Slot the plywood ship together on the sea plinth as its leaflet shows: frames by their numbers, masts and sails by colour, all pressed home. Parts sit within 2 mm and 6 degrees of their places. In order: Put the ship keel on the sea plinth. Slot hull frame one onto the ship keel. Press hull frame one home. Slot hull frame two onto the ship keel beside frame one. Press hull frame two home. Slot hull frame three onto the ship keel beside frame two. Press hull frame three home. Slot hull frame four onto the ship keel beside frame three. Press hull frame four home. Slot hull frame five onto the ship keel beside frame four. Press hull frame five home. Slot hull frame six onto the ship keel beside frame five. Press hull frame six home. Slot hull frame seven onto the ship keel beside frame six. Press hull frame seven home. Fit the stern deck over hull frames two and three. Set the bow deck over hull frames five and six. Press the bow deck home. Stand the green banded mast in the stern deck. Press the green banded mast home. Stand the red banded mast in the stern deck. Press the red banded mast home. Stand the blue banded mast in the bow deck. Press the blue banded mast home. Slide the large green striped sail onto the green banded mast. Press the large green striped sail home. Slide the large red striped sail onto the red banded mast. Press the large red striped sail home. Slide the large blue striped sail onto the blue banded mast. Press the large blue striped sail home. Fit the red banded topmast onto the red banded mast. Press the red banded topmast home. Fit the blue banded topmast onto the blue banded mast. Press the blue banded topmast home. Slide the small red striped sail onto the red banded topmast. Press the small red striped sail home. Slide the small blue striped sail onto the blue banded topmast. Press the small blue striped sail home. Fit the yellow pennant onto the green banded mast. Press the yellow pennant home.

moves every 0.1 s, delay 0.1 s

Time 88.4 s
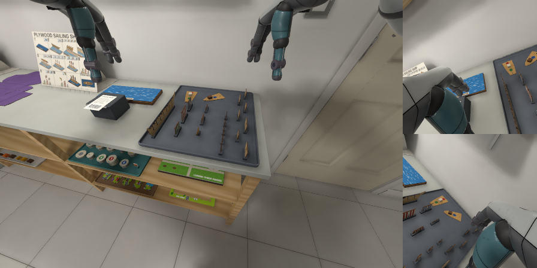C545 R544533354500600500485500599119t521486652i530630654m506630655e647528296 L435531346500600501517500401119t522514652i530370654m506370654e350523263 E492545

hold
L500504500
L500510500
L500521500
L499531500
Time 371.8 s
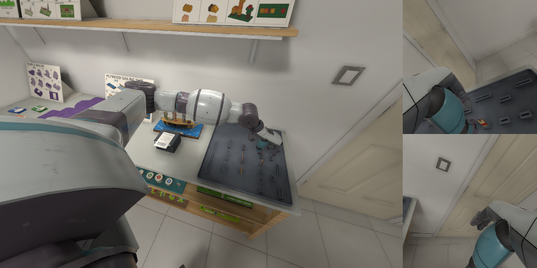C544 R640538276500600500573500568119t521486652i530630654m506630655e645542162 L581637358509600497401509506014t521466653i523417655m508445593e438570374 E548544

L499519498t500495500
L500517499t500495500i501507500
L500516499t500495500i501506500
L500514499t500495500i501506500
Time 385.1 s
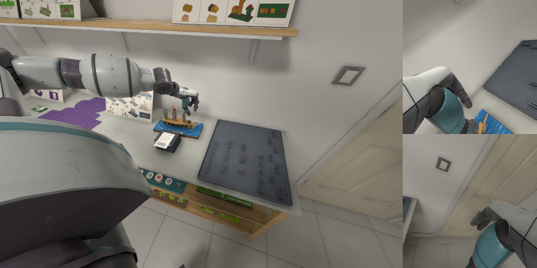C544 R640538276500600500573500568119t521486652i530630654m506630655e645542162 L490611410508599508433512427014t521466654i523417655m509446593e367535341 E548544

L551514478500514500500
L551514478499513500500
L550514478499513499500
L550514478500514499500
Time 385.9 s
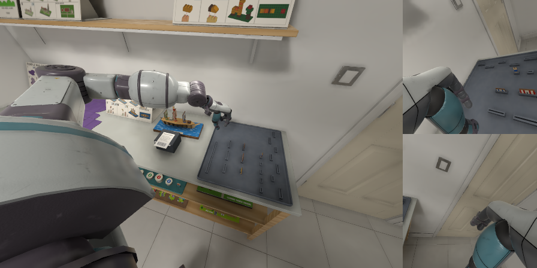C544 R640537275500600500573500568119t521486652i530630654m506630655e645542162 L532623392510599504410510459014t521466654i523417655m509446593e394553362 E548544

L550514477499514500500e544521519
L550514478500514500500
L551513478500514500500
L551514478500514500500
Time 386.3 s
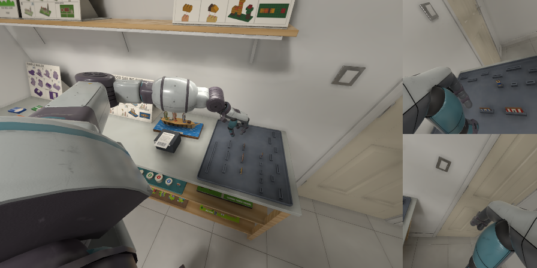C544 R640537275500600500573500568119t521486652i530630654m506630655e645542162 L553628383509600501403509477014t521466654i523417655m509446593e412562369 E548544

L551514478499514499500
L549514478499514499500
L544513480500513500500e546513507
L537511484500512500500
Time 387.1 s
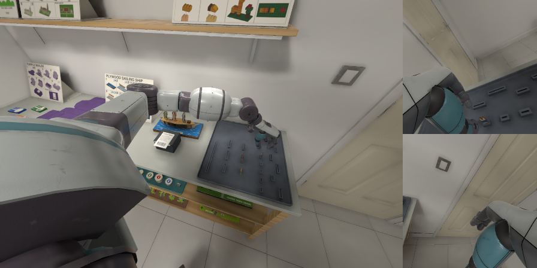C544 R640537275500600500573500568119t521486652i530630654m506630655e645542162 L584638370509600497401509505014t521466654i523417655m509446593e441572374 E548544

hold
L500500500500501500500
L500500500
hold
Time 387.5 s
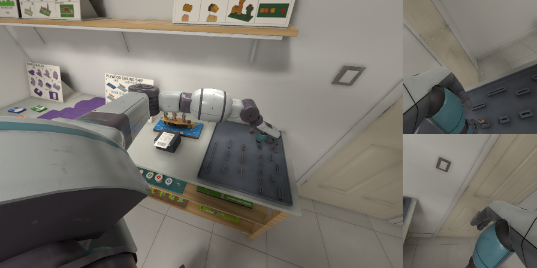C544 R640537275500600500573500568119t521486652i530630654m506630655e645542162 L584638370509600497401509506014t521466654i523417655m509446593e441573374 E548544

L500501500t500497500i500503500
L499508499t501494500i501507500
L499515497t501494500
L499518497t500494500i501507500
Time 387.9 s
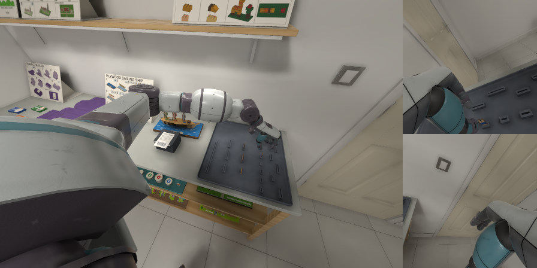C544 R640537275500600500573500568119t521486652i530630654m506630655e645542162 L584640370509600497401509506008t521462654i523422655m509446593e441574374 E548544

L500517498t500495500i501506500
L500516499t500495500i501506500
L500514499t500494500i501507500
L500508500t500494500i501506500
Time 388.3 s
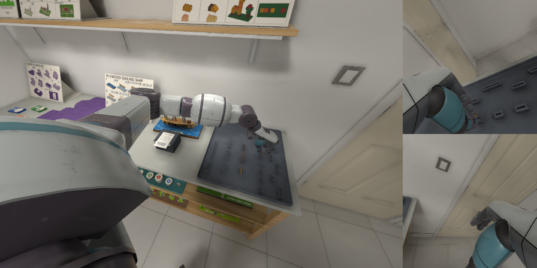C544 R640537275500600500573500568119t521486652i530630654m506630655e645542162 L584647369509600497401509506000t522456654i525429656m509446593e442577373 E548544

Lt499494499i500505499
Lt500497499i500505499
Lt501494497i501507497m500500497
Lm500501496
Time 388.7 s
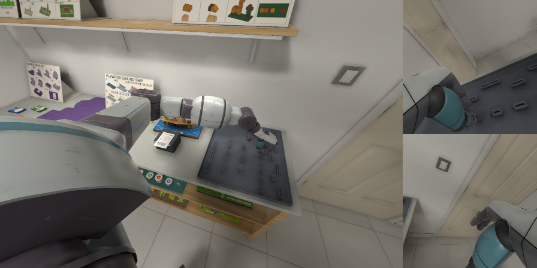C544 R640537275500600500573500568119t521486652i530630654m506630655e645542162 L584648369509600497401509506000t521452654i525433656m509446593e442577373 E548544

Lt501493498i501507498m500500496
Lm500500496
hold
Lm500500496
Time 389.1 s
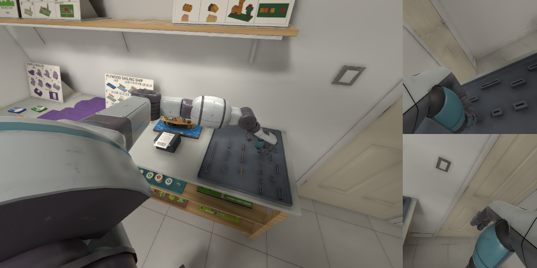C544 R640537275500600500573500568119t521486652i530630654m506630655e645542162 L584648369509600497401509506000t521452653i525434656m509446587e442577373 E548544

hold
Li501507498m500500496
hold
L500499500
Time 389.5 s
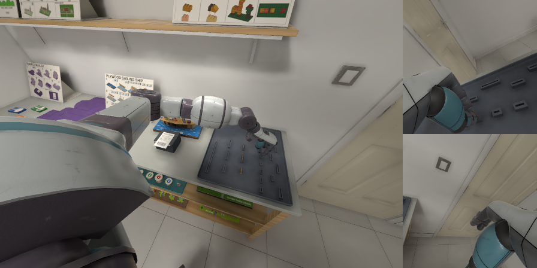C544 R640537275500600500573500568119t521486652i530630654m506630655e645542162 L584648369509600497401509506000t521452653i525434656m509446583e442577373 E548544

L500495500m500499499
L500490500e500493502
L500486500
L498482501500499500500
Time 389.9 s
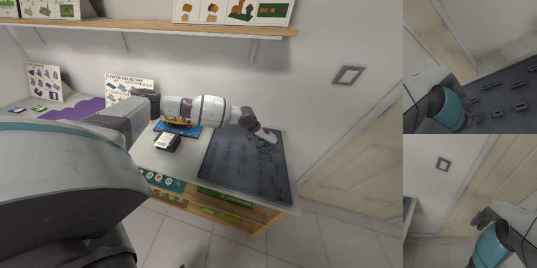C544 R640537275500600500573500568119t521486652i530630654m506630655e645542162 L584646369509600497401509506000t521452653i525434656m509445581e442575373 E548544

L492476504500497500500
L484470508500495500500
L475470513500490500500
L469474516500485501500
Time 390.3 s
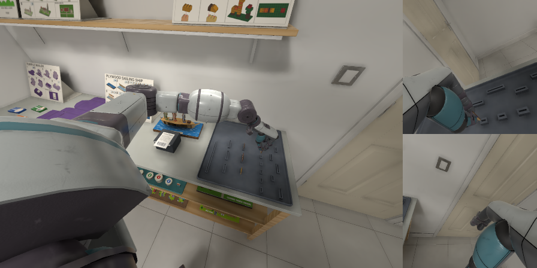C544 R640537275500600500573500568119t521486652i530630654m506630655e645542162 L579635371509600498400509501000t521452653i525434656m509445581e434570373 E548544

L462479520500482501500e461482496
L458481522500481500500e457481494
L453483524500480500500e455482491
L451485525500481501500e456482489
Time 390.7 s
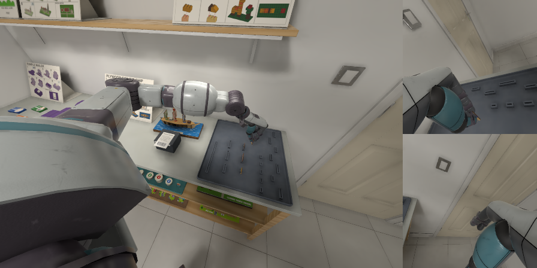C544 R640537275500600500573500568119t521486652i530630654m506630655e645542162 L563627379509600500404509475000t521452653i525434656m509445581e417563371 E548544

L451484526500481501500
L451485526500481501500
L451485525500481500500
L451485526500481500500
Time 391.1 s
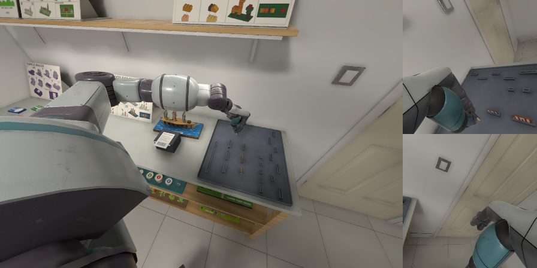C544 R640537275500600500573500568119t521486652i530630654m506630655e645542162 L543620390509600503414509449000t521452653i525434656m509445581e399555364 E548544

L451485526500481501500
L451485526500481501500
L451485526500481501500
L451485526500481501500
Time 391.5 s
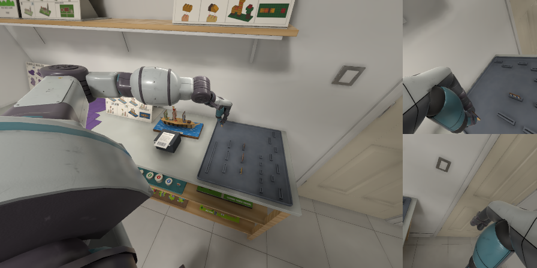C544 R640537275500600500573500568119t521486652i530630654m506630655e645542162 L522614400508600505431509428000t521452653i525434656m509445581e385547357 E548544

L452485525500481501500
L452485526500481501500
L452484526500481501500
L451485526500481501500
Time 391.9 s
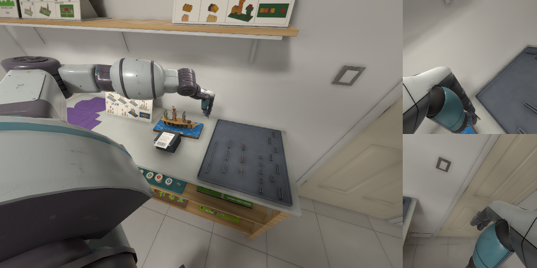C544 R640537275500600500573500568119t521486652i530630654m506630655e645542162 L502607411506600506453509412000t521452653i525434656m509445581e375540349 E548544

L452486525501480501500
L454488525501480501500e486493487
L459493523500480501500
L464500520500481501500
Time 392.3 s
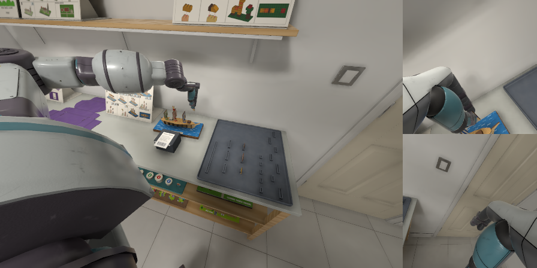C544 R640538276500600500573500568119t521486652i530630654m506630655e645542162 L482602421504600508480509402000t521452653i525434656m509445581e369536343 E548544

L470514516500485501500t502493498
L475523513500490501500
L484525508500495501500
L494521503500497501500
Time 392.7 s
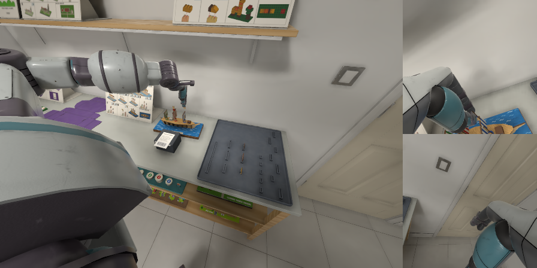C544 R640538276500600500573500568119t521486652i530630654m506630655e645542162 L469608427502600508499508400000t521452653i525434656m509445581e367535341 E548544

L499512501
L500505500
hold
hold
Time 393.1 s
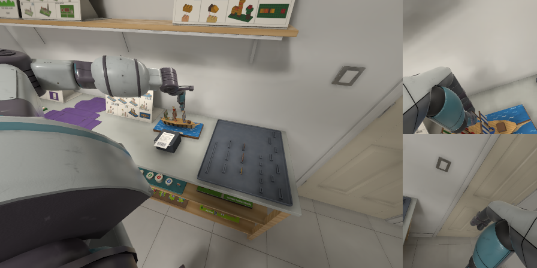C544 R640538276500600500573500568119t521486652i530630654m506630655e645542162 L469612427502600508501508400000t521452653i525434656m509445581e368536342 E548544

L500500499502501500500
L501501499502502499500
L501502499502502499500
L501502499502502499500
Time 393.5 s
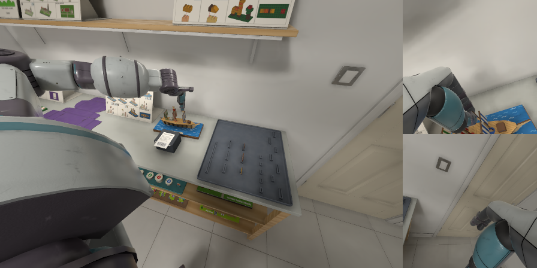C544 R640538276500600500573500568119t521486652i530630654m506630655e645542162 L469613427502599510499510401000t521452653i525434656m509445581e368535342 E548544

L500502498502502500500
L500502498502502500500
L500502500502502499500
hold
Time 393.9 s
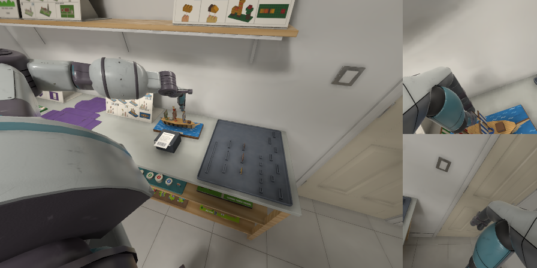C544 R640538276500600500573500568119t521486652i530630654m506630655e645542162 L469613427503599513496513401000t521452653i525434656m509445581e367535341 E548544

L499502501
L500502501
L500503501
L501503500
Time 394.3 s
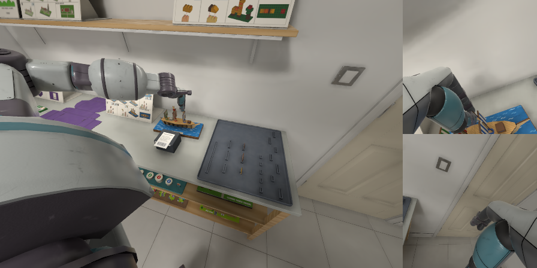C544 R640538276500600500573500568119t521486652i530630654m506630655e645542162 L469614427504599514496514401000t521452653i525434656m509445581e367535341 E548544

L500503499
hold
L500500500
hold
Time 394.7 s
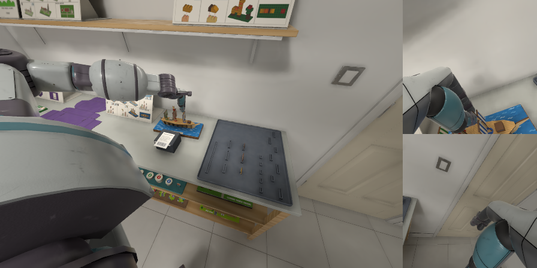C544 R640538276500600500573500568119t521486652i530630654m506630655e645542162 L469615427504599514496514401000t521452653i525434656m509445581e367535341 E548544

hold
L500502500
L500504500
L500505500
L500505500
L500504500
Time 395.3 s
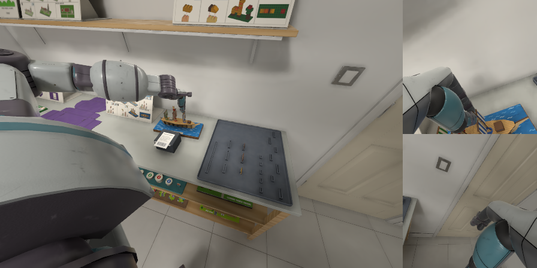C544 R640538276500600500573500568119t521486652i530630654m506630655e645542162 L469617427504599514496514401000t521452653i525434656m509445581e367535341 E548544

hold
hold
Lt502495499i501505499
Lt500498500i500502500
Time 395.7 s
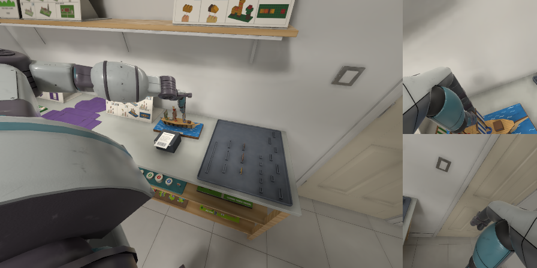C544 R640538276500600500573500568119t521486652i530630654m506630655e645542162 L469617427504599514496514401000t522452653i525434656m509445581e367535341 E548544

L500500500t500501500i500499500
hold
Li500499500
Lt500501500i500499500
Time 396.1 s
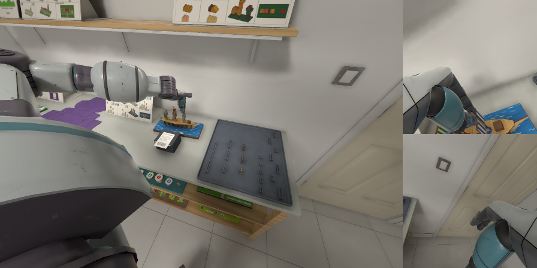C544 R640538276500600500573500568119t521486652i530630654m506630655e645542162 L469617427504599514496514401000t521454654i525432656m509445581e367535341 E548544

Lt500503500i499497500
Lt500507500i499492500m500501503
Lt500509500i499490500m500501507
Lm500500504
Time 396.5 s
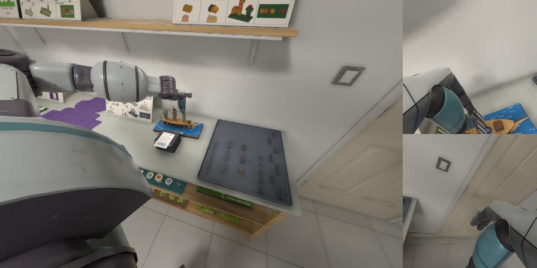C544 R640538276500600500573500568119t521486652i530630654m506630655e645542162 L469617427504599514496514401004t521460654i524425656m509446585e367535341 E548544

Lt500503500m500500503
Lm500500503
Li500500499
Lm500500503
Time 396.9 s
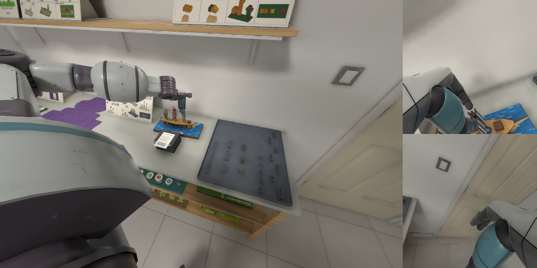C544 R640538276500600500573500568119t521486652i530630654m506630655e645542162 L469617427504599514496514401009t521463654i524422655m509446589e367535341 E548544

Lt500499500m500500503
hold
L500498500m500500502
L500492500
L500486500
L499484498500503500500
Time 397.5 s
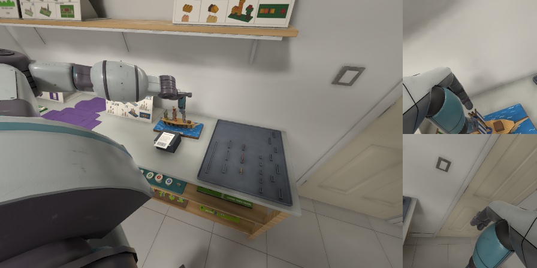C544 R640538276500600500573500568119t521486652i530630654m506630655e645542162 L469615427504599514496514401008t521462654i524422655m509446593e367535341 E548544

L499487495500507501500
L498492493500512501500
L497497492500514501500
L497500493499514500500
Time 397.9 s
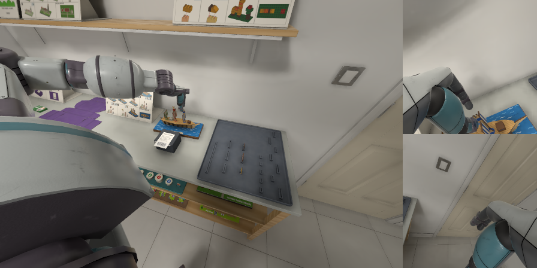C544 R640538276500600500573500568119t521486652i530630654m506630655e645542162 L469611425504599513484514402008t521462654i524422655m509446593e363531337 E548544

L498501494499511500500e493496491
L498504496499507500500e495499494
L499506497500504500500
L499508499500502500500
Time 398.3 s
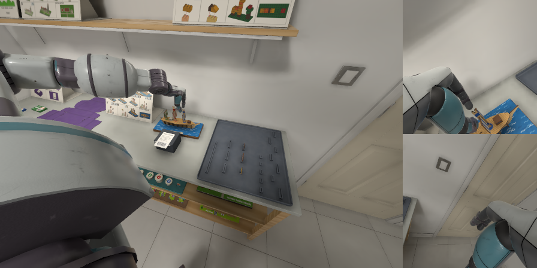C544 R640538275500600500573500568119t521486652i530630654m506630655e645542162 L468611423505599512470513405008t521462654i524422655m509446593e361530334 E548544

L500508500
L500505500
hold
hold
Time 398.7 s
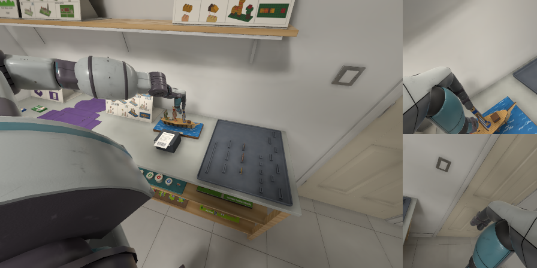C544 R640538276500600500573500568119t521486652i530630654m506630655e645542162 L468614422505599512469513406008t521462654i524422655m509446593e362530334 E548544

hold
L500504500
L500506500i499499501
L500508500
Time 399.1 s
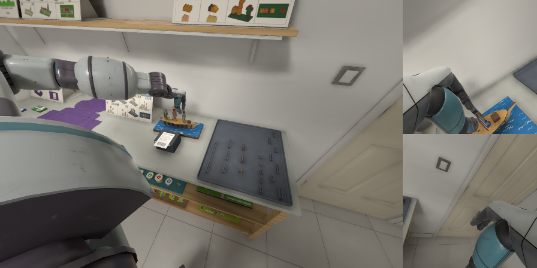C544 R640538276500600500573500568119t521486652i530630654m506630655e645542162 L468614422505599512469513406008t521462654i524422654m509446593e362530334 E548544

L500510500
hold
hold
L499501501t500501500i499498500
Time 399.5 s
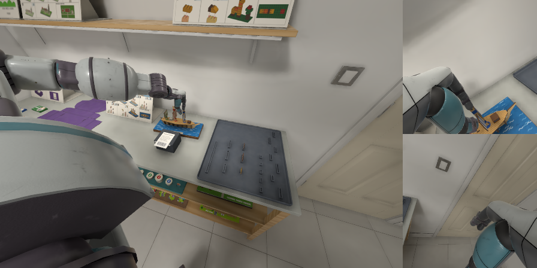C544 R640538276500600500573500568119t521486652i530630654m506630655e645542162 L468614423506599513469514406008t521462654i523422655m509446593e362530335 E548544

L500492500t500504500i499494500
L508480497499502500500i499494500
L516471491501505500500i499497500
L523479485502511500500
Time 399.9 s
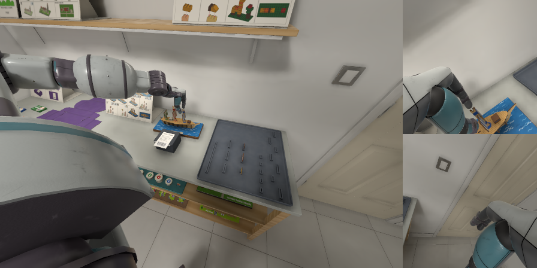C544 R640537275500600500573500568119t521486652i530630654m506630655e645542161 L470609421506599512468513406014t521466654i523417655m509446593e361529333 E548544

L528492482503515500500i500501500
L533505480504518499500
L537512479504519499500
L541516476504519500500
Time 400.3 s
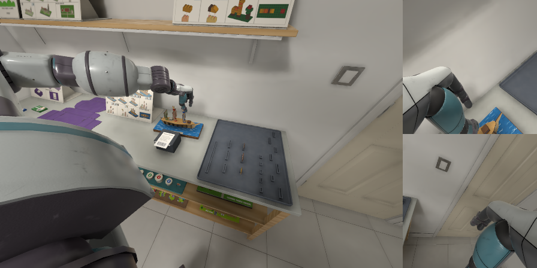C544 R640537276500600500573500568119t521486652i530630654m506630655e645542162 L482606414508598516448518416014t521466654i523417655m509446593e363530336 E548544

L545517474504519500500
L545518473504519500500
L545519473504518501500
L545519473504518501500
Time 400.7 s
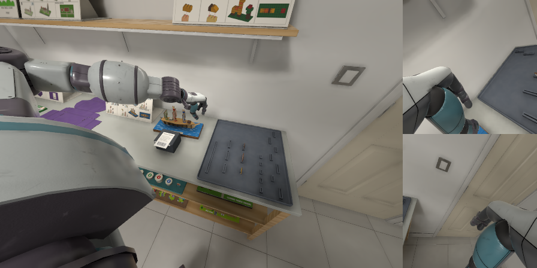C544 R640537275500600500573500568119t521486652i530630654m506630655e645542162 L500613404512597519428522434014t521466654i523417655m509446593e370537344 E548544

L545519473504519501500
L544519473505519501500
L544519473505518502500
L545519473504518502500
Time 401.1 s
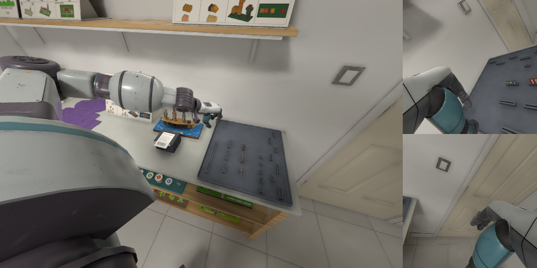C544 R640537276500600500573500568119t521486652i530630654m506630655e645542162 L519621393515596523413523457014t521466654i523417655m509446593e381546353 E548544

L546518473504519502500e532523521
L545518473505519502500e537520521
L544517475505518503500e536522519
L540517476504518504500e536521517
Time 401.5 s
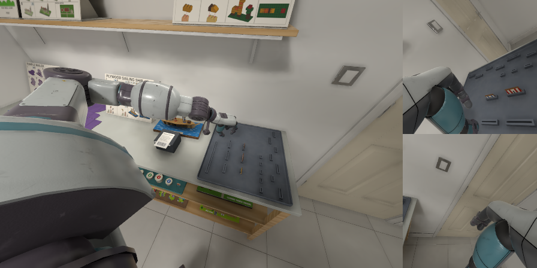C544 R640537275500600500573500568119t521486652i530630654m506630655e645542162 L538629383517595525404522483014t521466654i523417655m509446593e395556362 E548544

L535516478504517504500e535516515
L530513482504514503500e530512512
L525511485503511502500
L519510489502507501500
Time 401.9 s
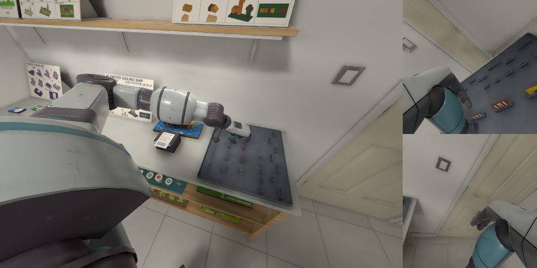C544 R640538276500600500573500568119t521486652i530630654m506630655e645542162 L553635375517595527402516506014t521466654i523417655m509446593e408562368 E548544

L513510491
L507507496
hold
hold
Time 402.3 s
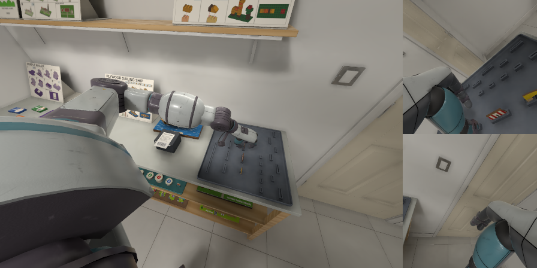C544 R640538276500600500573500568119t521486652i530630654m506630655e645542162 L558639372518595527402515511014t521466654i523417655m509446593e412565369 E548544

hold
L499504496t500495500i500505500
L499509492500499500500t500494500i501506500
L499514490t500494500i501507500
